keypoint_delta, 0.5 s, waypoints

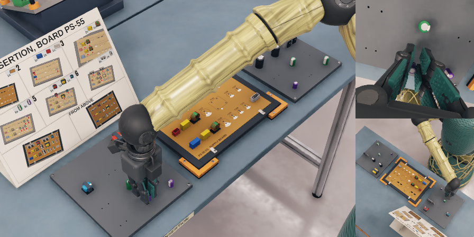R -79 1050 761, 0 100 0, 70 0 71, 12. Camera 1102, 0 72 69, 100 0 0

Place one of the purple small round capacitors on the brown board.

R560470570514500504485500496
